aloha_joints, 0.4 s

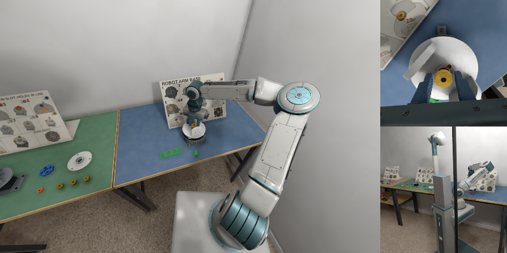R joints 37 54 86 109 -57 76 -90, 495 147 111, 0 0 -100, -39 -92 0, 38. Torso joints 483. Base. Head 2 48. Camera 2 153 643, 67 2 -74, 4 -100 0
[0.644, 0.950, 1.498, 1.908, -0.990, 1.322, -1.573, 0.34, 0.483, 0.000, 0.000, 0.000, 0.035, 0.838]

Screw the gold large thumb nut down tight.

[0.647, 1.070, 1.595, 1.911, -1.088, 1.434, -2.229, 0.15, 0.483, 0.000, 0.000, 0.000, 0.034, 0.835]
